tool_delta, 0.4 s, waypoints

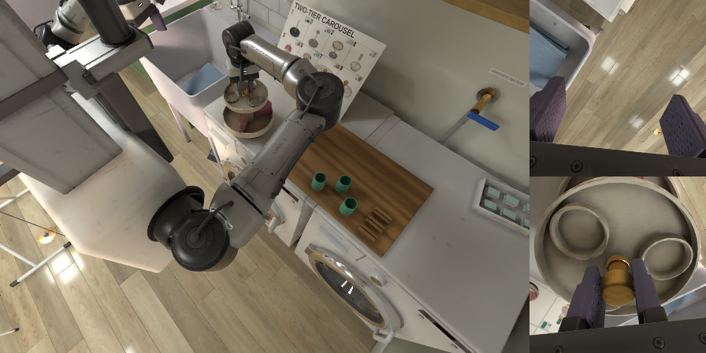R -80 581 658, 0 100 0, -97 0 -23, 28. L -369 451 750, 20 98 -7, -35 0 -94, 94. Base. Camera 770, -2 88 47, 100 2 0

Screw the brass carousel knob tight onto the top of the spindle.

R500500504501499596492 L500500500 B500500500
